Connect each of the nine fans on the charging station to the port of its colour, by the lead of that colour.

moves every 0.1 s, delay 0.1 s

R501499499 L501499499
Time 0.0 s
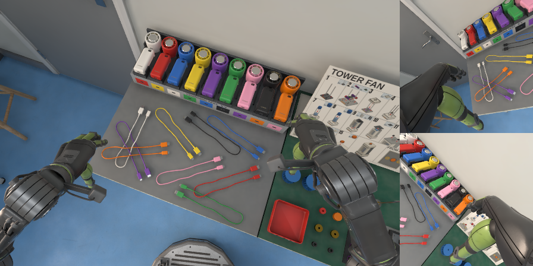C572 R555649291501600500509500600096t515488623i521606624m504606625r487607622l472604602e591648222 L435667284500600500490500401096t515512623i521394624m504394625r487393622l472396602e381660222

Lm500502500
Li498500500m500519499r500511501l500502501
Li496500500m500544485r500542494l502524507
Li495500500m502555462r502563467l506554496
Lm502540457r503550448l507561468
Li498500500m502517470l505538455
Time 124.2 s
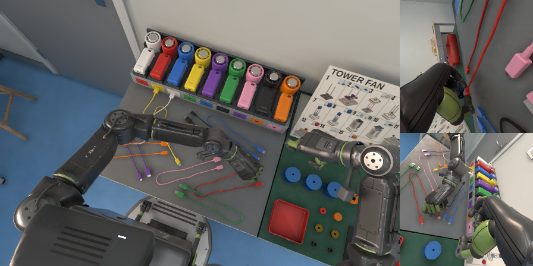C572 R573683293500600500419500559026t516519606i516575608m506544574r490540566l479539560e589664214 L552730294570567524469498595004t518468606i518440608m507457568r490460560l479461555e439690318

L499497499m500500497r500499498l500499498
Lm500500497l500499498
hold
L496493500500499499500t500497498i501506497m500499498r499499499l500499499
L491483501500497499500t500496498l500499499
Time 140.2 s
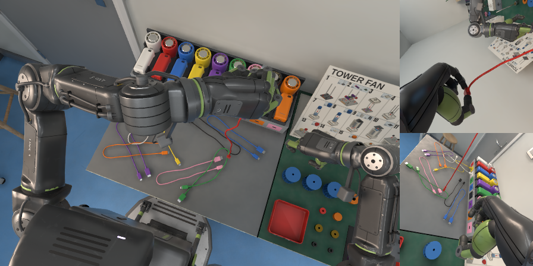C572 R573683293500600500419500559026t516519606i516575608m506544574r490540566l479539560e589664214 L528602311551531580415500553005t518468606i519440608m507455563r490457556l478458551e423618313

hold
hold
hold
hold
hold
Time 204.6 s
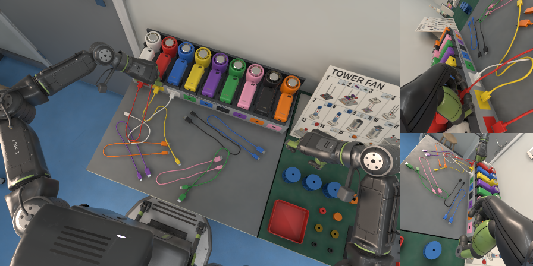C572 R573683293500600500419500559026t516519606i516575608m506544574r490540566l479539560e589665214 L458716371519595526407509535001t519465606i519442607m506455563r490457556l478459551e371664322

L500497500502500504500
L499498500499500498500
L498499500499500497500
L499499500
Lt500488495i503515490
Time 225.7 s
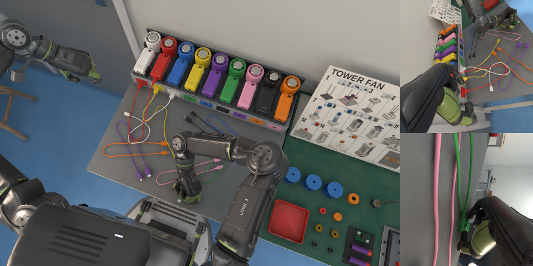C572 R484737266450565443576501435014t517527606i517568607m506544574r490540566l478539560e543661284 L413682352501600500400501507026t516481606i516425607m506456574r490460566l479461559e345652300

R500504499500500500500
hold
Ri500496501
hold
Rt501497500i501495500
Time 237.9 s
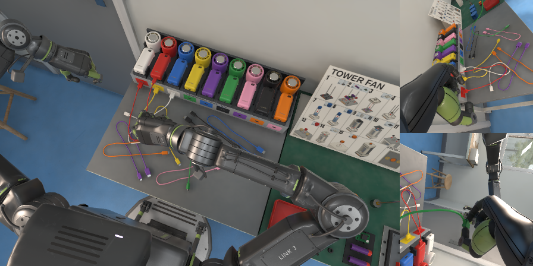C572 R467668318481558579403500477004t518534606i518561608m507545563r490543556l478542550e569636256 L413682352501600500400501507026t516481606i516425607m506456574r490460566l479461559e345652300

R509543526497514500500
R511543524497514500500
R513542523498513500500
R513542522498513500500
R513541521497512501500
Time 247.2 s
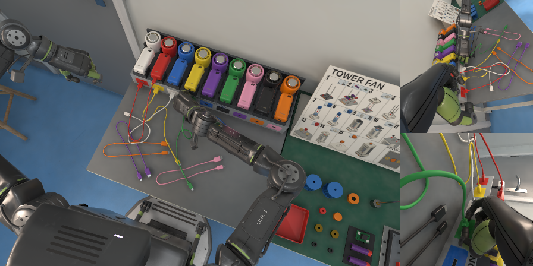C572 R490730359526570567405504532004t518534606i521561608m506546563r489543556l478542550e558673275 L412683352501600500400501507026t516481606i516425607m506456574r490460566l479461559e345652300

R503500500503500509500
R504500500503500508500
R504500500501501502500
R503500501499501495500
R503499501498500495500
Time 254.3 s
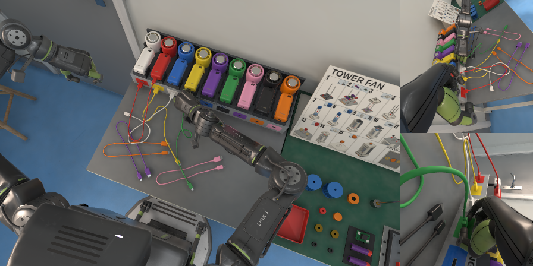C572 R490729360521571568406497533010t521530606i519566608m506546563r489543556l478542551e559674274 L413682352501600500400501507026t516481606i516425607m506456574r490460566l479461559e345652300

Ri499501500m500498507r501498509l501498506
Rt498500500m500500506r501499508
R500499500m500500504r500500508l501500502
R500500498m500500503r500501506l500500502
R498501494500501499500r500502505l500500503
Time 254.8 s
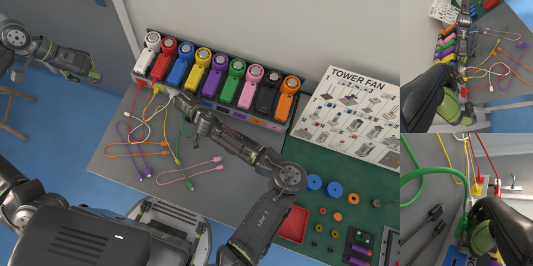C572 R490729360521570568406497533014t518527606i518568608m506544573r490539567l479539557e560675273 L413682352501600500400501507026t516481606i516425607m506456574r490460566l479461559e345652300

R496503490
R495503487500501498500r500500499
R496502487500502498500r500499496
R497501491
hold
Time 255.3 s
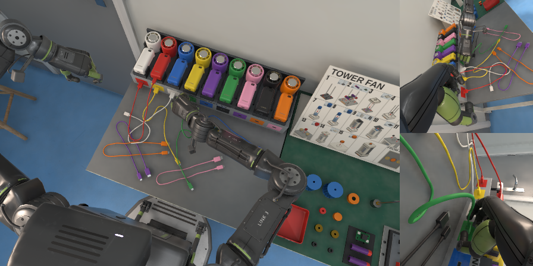C572 R488731355524570567406499535014t518527607i518568608m506543574r490540568l479539560e560678273 L413682352501600500400501507026t516481606i516425607m506456574r490460566l479461559e345652300

hold
Rt500502500i500499500
Rt500504499i500496499m500500499r500500499l500500499
Rt500503500i500497500m499500500
Rt500504498i501496498m500500499
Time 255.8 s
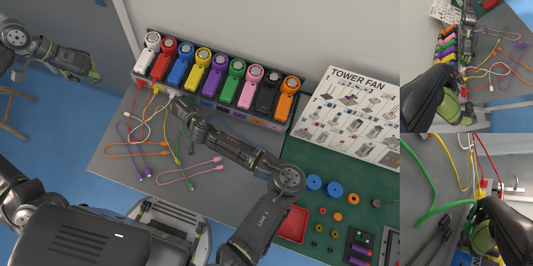C572 R488731355525570567406499535010t518529606i518565607m506543573r491540566l479539559e560678273 L413682352501600500400501507026t516481606i516425607m506456574r490460566l479461559e345652300

Rt499500500i500500501m500500501
Rt500502499i501496499m500500499
Rt500501501i500497501m500500501
Rt500503501i500496501
Rt500503501i500496501
Rt500503500i500495500
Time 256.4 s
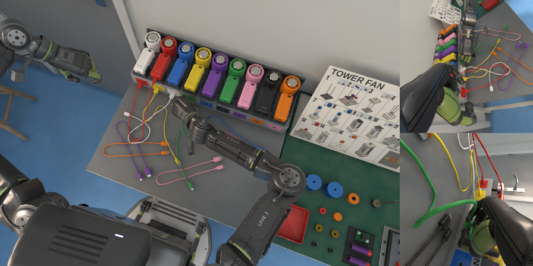C572 R488731355525570567406499535004t517533606i518560608m506543574r491540566l479539559e560678273 L413682352501600500400501507026t516481606i516425607m506456574r490460566l479461559e345652300

Rt500503500i501494500
Rt500503500i501495500
Rt500497500i501495500
Rt500501498i500497498
Rt501506496i501494495m500500497r500501498l500500498
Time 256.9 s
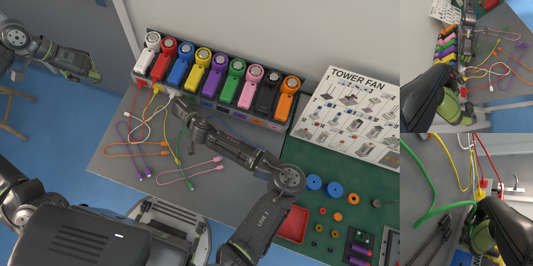C572 R488731355524570567406499535000t518535606i519553608m506543574r491540566l479539559e560678273 L413682352501600500400501507026t516481606i516425607m506456574r490460566l479461559e345652300

Rt501512494i502490493r500500497
Rt501511495i502490494m500500497l501500497
R502498502t501506498i501494498m500500497r500500497
R504498505t500504499i500497499m500500497r500500497l501501498e498493503
R505499507i500496499m500500497l500501498
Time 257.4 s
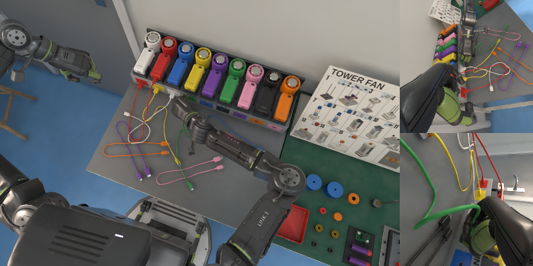C572 R488731356524570567406499535000t518539605i520549606m506543570r491540562l479539556e560677273 L413682352501600500400501507026t516481606i516425607m506456574r490460566l479461559e345652300

R506499508t500507497i501494497m500500497r499500497l500500498
R506500507t500508496i501493496m500500497l500500498
R506499507t500510495i502492495m500500497r500501497l500501498
R507500507t500512494i501491494m500501498r500501498l500501498
R507501506t500513493i501490493
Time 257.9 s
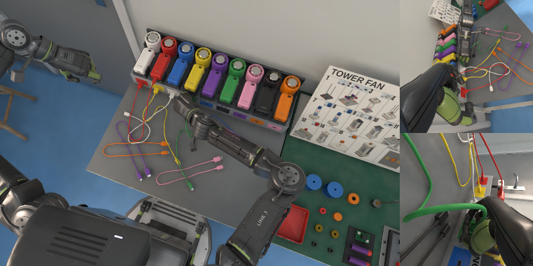C572 R490731359524570567406499535000t519539606i520549607m506544563r490540558l479541553e559676274 L413682352501600500400501507026t516481606i516425607m506456574r490460566l479461559e345652300

R505499504t500514492i502489492r500501499l500501499
Rl500501499
Rr500501499
Rr499501499
Rr499502499
hold
Rt501514492
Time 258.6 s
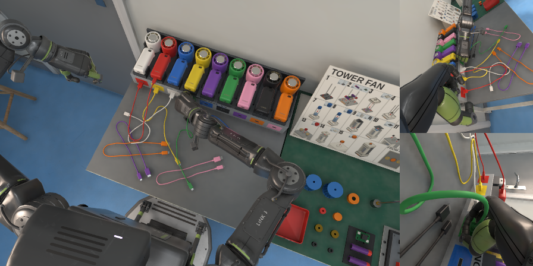C572 R491732360524570568406499534000t519539606i520549607m506545562r490543556l478542551e559676274 L413682352501600500400501507026t516481606i516425607m506456574r490460566l479461559e345652300

hold
hold
hold
hold
hold
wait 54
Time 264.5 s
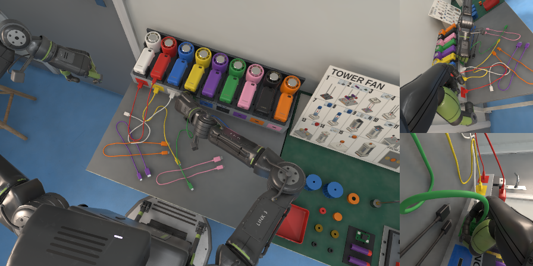C572 R491732360524570568406499534000t519539606i520549607m506545562r490543556l478542551e559676274 L413682352501600500400501507026t516481606i516425607m506456574r490460566l479461559e345652300

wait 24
R501498498
R499498493
R496497487500500500500t500512493i502490493
R495497483t500510495i501492495
R493497482t500506497i501495497
R493497483
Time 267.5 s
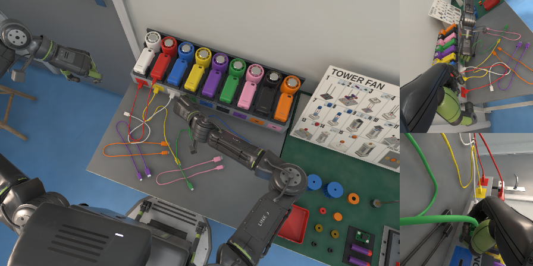C572 R489731354525569568406499535000t518539606i520549607m506545563r490543556l478542551e561678272 L413682352501600500400501507026t516481606i516425607m506456574r490460566l479461559e345652300

R493498483
R492499483
R491498482
R491498481
R491498483
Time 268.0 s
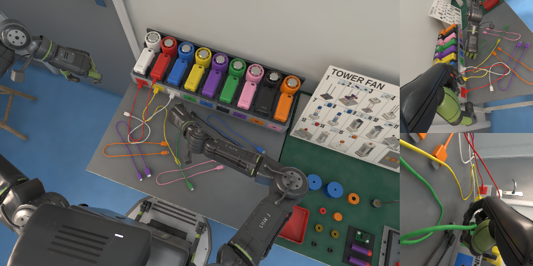C572 R484730345524570568406499535000t518539606i521549607m506545563r490543556l478542551e562681270 L413682352501600500400501507026t516481606i516425607m506456574r490460566l479461559e345652300

R492499485
R495499490
hold
Rt501508496i500493496
Rt501509495i500492495
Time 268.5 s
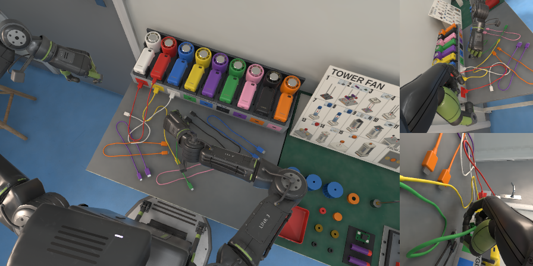C572 R482730340525570567406499535000t518539606i521549607m506545563r490543556l478542551e562682270 L413682352501600500400501507026t516481606i516425607m506456574r490460566l479461559e345652300

Rt502510495i501491494
Rt502512493i502490492
Rt502513493i502489492
Rt502514492i503488491
hold
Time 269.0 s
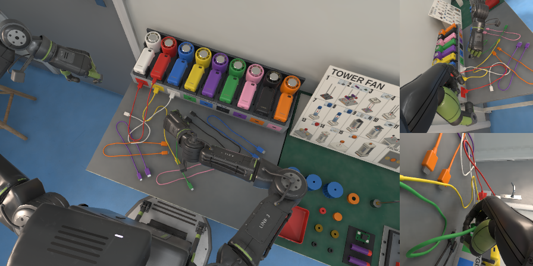C572 R482730340525570567406499535000t517540606i520549607m507545563r490543556l478542551e562682270 L413682352501600500400501507026t516481606i516425607m506456574r490460566l479461559e345652300

hold
hold
hold
hold
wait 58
R495503497
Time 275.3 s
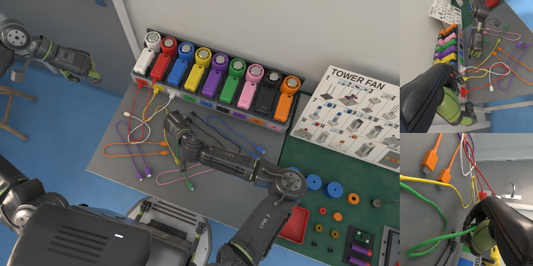C572 R482730340525570567406499535000t517540606i519549607m507545563r490543556l478542551e562682270 L413682352501600500400501507026t516481606i516425607m506456574r490460566l479461559e345652300

R490507494
R488509493e491507506
R490509494t502512493i502489492
R494509496t502510494i502490493
R499509498t502511494
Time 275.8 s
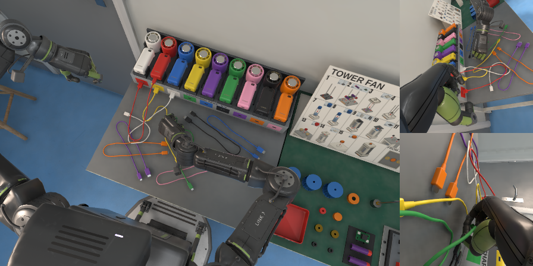C572 R476735338525570568406499535000t517540606i520549607m507545563r490543556l478542551e558687272 L413682352501600500400501507026t516481606i516425607m506456574r490460566l479461559e345652300

R501505499t501505497i500497496m500500502r500499502l500499501
Rt500494500i498511500m500499506r500499503l501498505
Rt500486501i498520500m500499509r500498508l500499505
Rt500484501i498519501m500499506r500499505l501498507
hold
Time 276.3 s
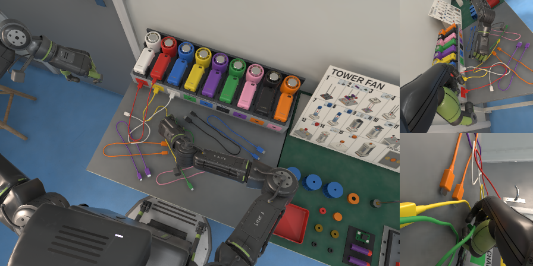C572 R476737338525570567406499535011t517529607i518566607m507543571r490541562l478540556e558688271 L413682352501600500400501507026t516481606i516425607m506456574r490460566l479461559e345652300

Ri499504500m500500504r500500502
Rr500500502
Rr500500502
Rr500500502
R501498499
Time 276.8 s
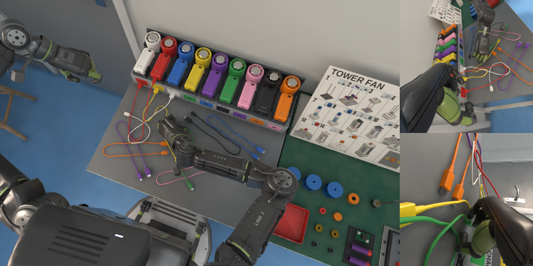C572 R476737338525570567406499535017t517524606i517570607m507543575r490541565l479539559e558688271 L413682352501600500400501507026t516481606i516425607m506456574r490460566l479461559e345652300

R501492499r500499501
R500486499
R500483498
R500482499
R501483499
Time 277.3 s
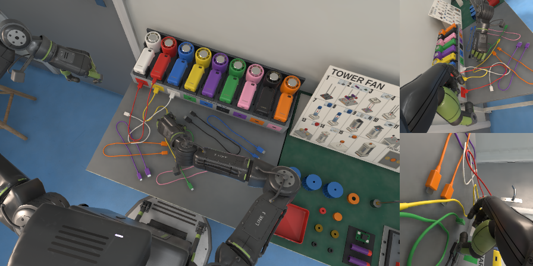C572 R476730338525570568406499535018t517524606i517570607m507543575r490540566l479539559e559683272 L413682352501600500400501507026t516481606i516425607m506456574r490460566l479461559e345652300

R501485499
R501491499
hold
hold
R500504501502494499500t500501500
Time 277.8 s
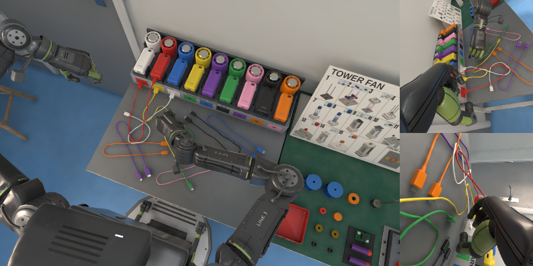C572 R477727338525570567406499535018t517524606i517570607m507543575r490540566l479539559e559681273 L413682352501600500400501507026t516481606i516425607m506456574r490460566l479461559e345652300

R500509502504488498500
R501513503504485499500t500504499i501496499m500500499r500500499
R500514503504485499500t499500500i500499500r500501500
R501514502503491499500t500504499i501496499m500500498r500500499l500501499
R502512500501497500500t500499501i500500501m499500500r500500501l500501500
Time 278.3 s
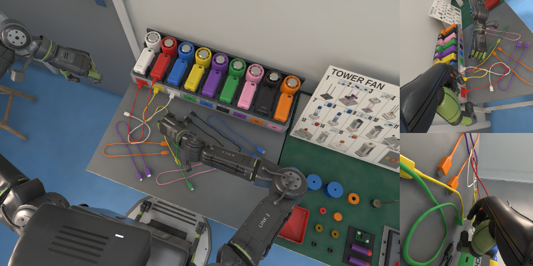C572 R476733340510564576401501513014t517526606i517568607m507543574r490540566l479539559e562682270 L413682352501600500400501507026t516481606i516425607m506456574r490460566l479461559e345652300

R504506498t500499500m500500501l500500501
R507500498m500500501
R507496497
R505494496
R500491495
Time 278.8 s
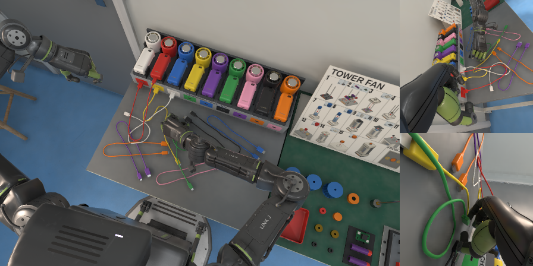C572 R479734339510564576401500512015t517526606i517568608m506543574r490540567l479539560e564682268 L413682352501600500400501507026t516481606i516425607m506456574r490460566l479461559e345652300

R495489494
R496492496
hold
hold
hold
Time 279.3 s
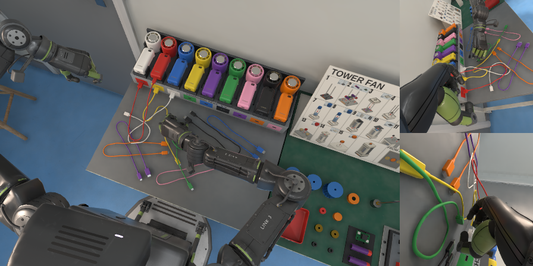C572 R477731338510565576401500512015t517526606i517568608m506543574r490540567l479539560e564681268 L413682352501600500400501507026t516481606i516425607m506456574r490460566l479461559e345652300

hold
R497502503501498500500
R495506507501496500500
R497508505
R501508501
R504505498
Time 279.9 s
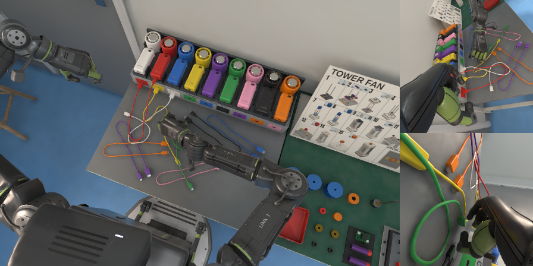C572 R476734340507564577400500509015t517526606i517568608m506543574r490540567l479539560e562682270 L413683352501600500400501507026t516481606i516425607m506456574r490460566l479461559e345652300

R506501498
R507499498
R508498498
R507498498
R507498498
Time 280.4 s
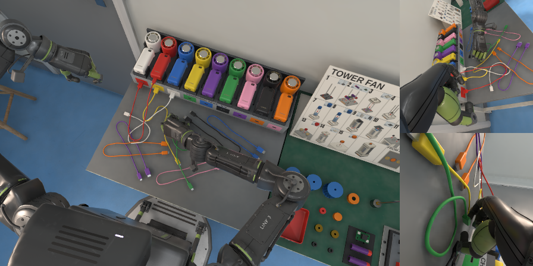C572 R479735340507564577400500509015t517526606i517568608m506543574r490540567l479539560e564682268 L413682352501600500400501507026t516481606i516425607m506456574r490460566l479461559e345652300

R506497498
R504496499
R500494498e500492502
R496492496
R492491495
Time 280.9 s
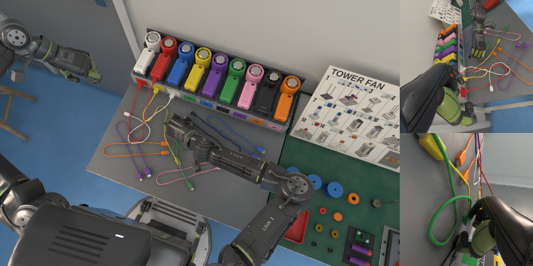C572 R480733339507564577400500509015t517526606i517568608m506543574r490540567l479539560e565679267 L413682352501600500400501507026t516481606i516425607m506456574r490460566l479461559e345652300

R490493495
R493496497
hold
hold
hold
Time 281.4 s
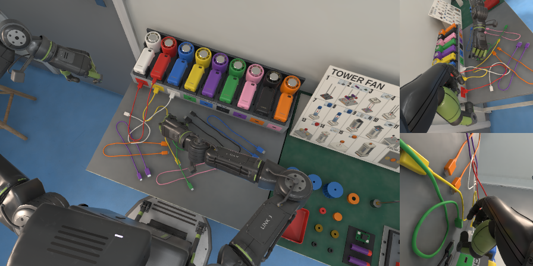C572 R477731338507564577400500509015t517526606i517568608m506543574r490540567l479539560e564679269 L413682352501600500400501507026t516481606i516425607m506456574r490460566l479461559e345652300

R496502502500502500500
R492506505500504500500
R493509504
R497509501500501500500
R498505499
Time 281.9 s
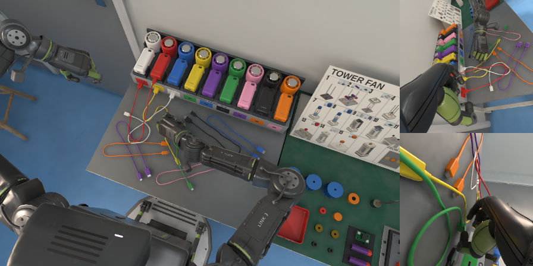C572 R474735340510564576401500513015t517526606i517568608m506543574r490540567l479539560e561684270 L413683352501600500400501507026t516481606i516425607m506456574r490460566l479461559e345652300

R498500499
R495497500
R493496500
R493496500
R494497500
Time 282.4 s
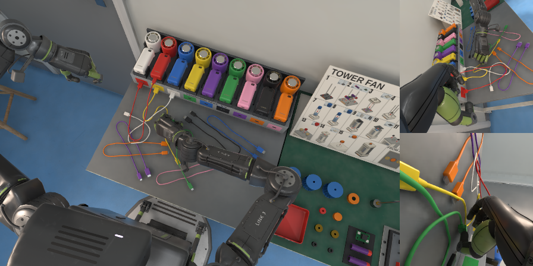C572 R471735340510564576401500513015t517526606i517568608m506543574r490540567l479539560e558684272 L413682352501600500400501507026t516481606i516425607m506456574r490460566l479461559e345652300

R495498499
R496498499
R499495497
R504492495
R508492493
